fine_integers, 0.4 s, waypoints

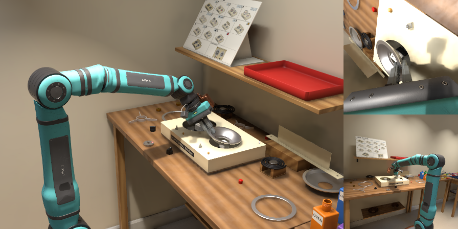R 639 -220 108, 26 -53 -81, -35 73 -59, 8. Base. Camera -606 -1194 826, 67 64 -38, 69 -72 -1
63871,-22004,10829,-6386,27911,-9068,800,0,0,0

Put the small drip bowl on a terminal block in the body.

63824,-21864,9315,-6408,28007,-8856,2317,-9,6,-1
